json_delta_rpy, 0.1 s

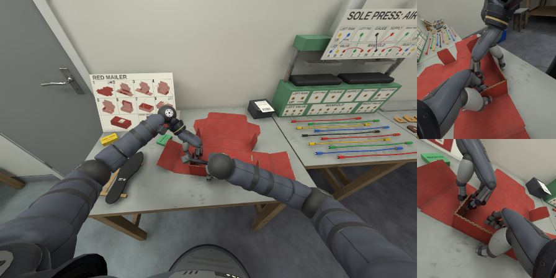R 442 33 20, -4 14 -99, 100 -5 -5, 62, tips 15 11 125, 21 85 126, 4 91 123, -13 86 121, -27 89 109. L 484 114 37, -34 0 -94, 2 100 0, 0, tips 14 -40 124, 19 -51 124, 4 -52 125, -13 -52 123, -27 -49 109. Base. Head 6 46. Camera 128 8 544, 69 7 -72, 10 -99 0

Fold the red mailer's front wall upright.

{"right": {"position": {"x": 1.4, "y": -0.1, "z": -0.2}, "grip": 0.68, "thumb": {"thumb_x": 0.3, "thumb_y": 1.0, "thumb_z": 0.7}, "index": {"index_x": 0.0, "index_y": 0.7, "index_z": 1.8}}}
